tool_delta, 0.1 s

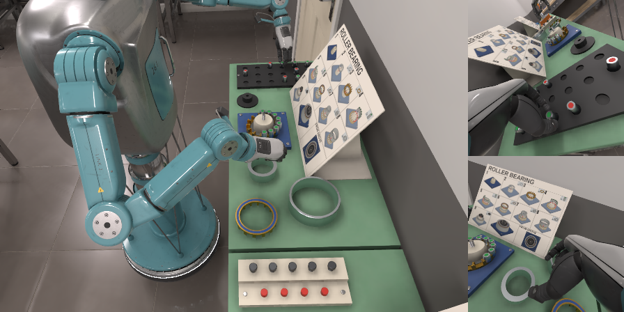R 59 662 584, 0 91 42, 100 0 1, 42, tips 15 7 124, 15 86 125, 7 44 74. L 166 752 1169, 0 100 0, -32 0 95, 12, tips 15 -28 124, 15 -66 126, 7 -43 74. Base. Camera 1637, -3 75 67, 100 4 0

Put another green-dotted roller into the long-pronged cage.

R500500500500500500499t500500500i500500500m500500499 L500500500500500500493t500496500i500506500m500500499
